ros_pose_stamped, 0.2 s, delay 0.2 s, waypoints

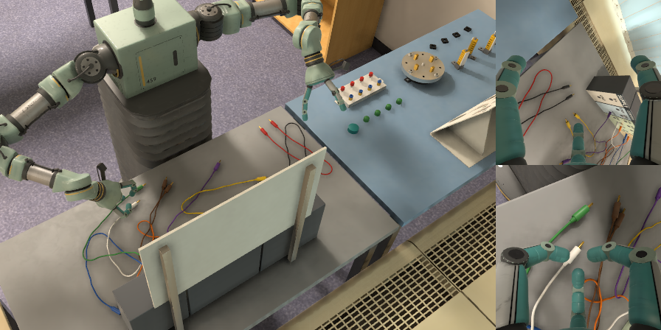R 331 -273 889, -6 58 -82, 82 49 29, 27, tips 0 -21 133, 19 10 133, -19 11 133. L 509 380 1099, 73 -9 -67, 67 -7 74, 142, tips 0 82 147, 71 -41 147, -71 -41 147. Base. Camera 1300 -538 2317, -49 37 -79, 57 82 3
right_pose: {position: {x: 0.3307, y: -0.2735, z: 0.8894}, orientation: {x: -0.435, y: -0.847, z: -0.255, w: 0.166}}
right_gripper: {position: 0.0268}
right_thumb: {thumb_x: 0.0000, thumb_y: -0.0212, thumb_z: 0.1327}
right_index: {index_x: 0.0187, index_y: 0.0104, index_z: 0.1328}
right_middle: {middle_x: -0.0188, middle_y: 0.0105, middle_z: 0.1326}
left_pose: {position: {x: 0.5094, y: 0.3796, z: 1.0991}, orientation: {x: 0.680, y: 0.613, z: 0.266, w: 0.303}}
left_gripper: {position: 0.1421}
left_thumb: {thumb_x: 0.0000, thumb_y: 0.0820, thumb_z: 0.1466}
left_index: {index_x: 0.0711, index_y: -0.0410, index_z: 0.1465}
left_middle: {middle_x: -0.0711, middle_y: -0.0410, middle_z: 0.1465}
base: {forward: 0.0000, left: 0.0000, turn_left: 0.000}

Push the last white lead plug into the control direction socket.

right_pose: {position: {x: 0.3310, y: -0.2741, z: 0.8876}, orientation: {x: -0.436, y: -0.848, z: -0.254, w: 0.165}}
right_gripper: {position: 0.0264}
right_index: {index_x: 0.0183, index_y: 0.0109, index_z: 0.1319}
right_middle: {middle_x: -0.0190, middle_y: 0.0104, middle_z: 0.1327}
left_pose: {position: {x: 0.5088, y: 0.3799, z: 1.0994}, orientation: {x: 0.680, y: 0.613, z: 0.266, w: 0.304}}
base: {forward: 0.0001, left: 0.0000, turn_left: 0.001}
